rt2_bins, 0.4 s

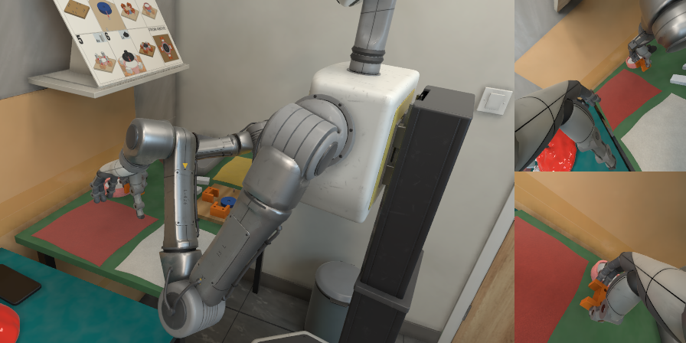R 702 41 66, 1 0 -100, 100 4 1, 47, tips 13 18 134, 26 81 135, 7 81 136, -11 46 60. L 487 264 196, 0 0 -100, -100 0 0, 104, tips 9 10 133, 25 -112 135, 6 -113 135, -11 -113 131. Base. Camera -118 771 696, 40 -79 -46, -86 -50 10

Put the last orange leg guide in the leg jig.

0 90 92 146 128 128 133 176 128 128 128 128 128 128 128 128 128 128 128 128 128 128 128 128 128 128 0 128 128 128 128 128 128 128 128 128 128 128 128 128 128 128
